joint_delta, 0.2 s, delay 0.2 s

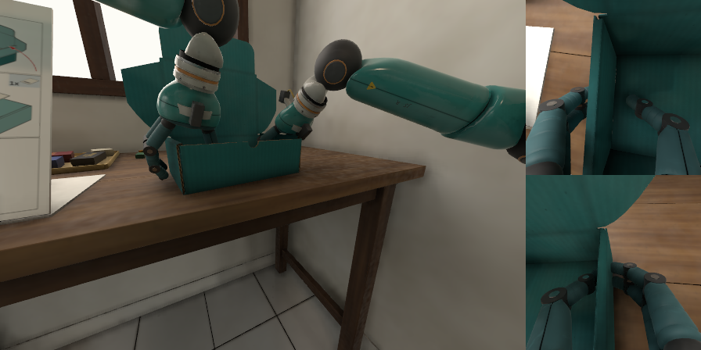R joints 64 61 -23 120 -136 74 -49, 613 -196 34, 70 22 -68, 27 -96 -3, 8, tips 0 -22 144, 12 2 144, -12 3 144. L joints 131 35 -91 99 -99 93 16, 523 17 24, 34 28 -90, 27 -94 -19, 38, tips 0 27 144, 12 -28 147, -12 -28 147. Torso joints 333. Base. Head -18 16. Camera 176 -29 101, 91 -30 -27, -31 -95 0

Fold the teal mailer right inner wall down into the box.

R507493491504480515516492t500528486i500482490m500479488 L491490490489498498495519t500518503i500500500m500499500 B500500500
